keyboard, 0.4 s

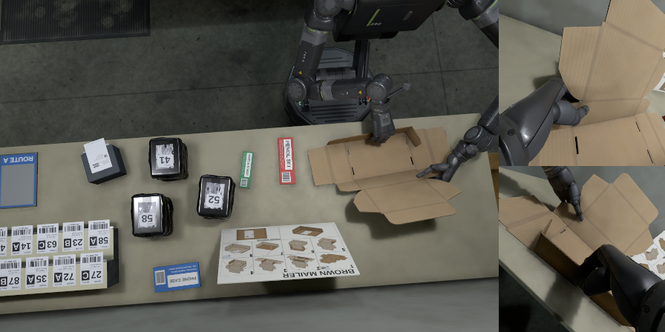R 484 1294 320, 5 99 -13, 33 -14 -93, 0, tips 16 36 123, 21 48 125, 4 47 122, -11 44 121, -27 49 109. L 615 1280 163, -85 53 -3, -18 -23 96, 0, tips 20 -47 122, 22 -58 126, 5 -54 125, -12 -49 121, -28 -51 109. Base. Camera 1339, 0 99 15, 100 0 0

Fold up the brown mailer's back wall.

R> thumb 0 -1 1 index 0 -1 0 middle 0 -2 -1 L> a5 f5 w28 k10 e1 l8 thumb -1 1 1 index 1 -1 1 middle 0 0 -1 ring 1 5 -3
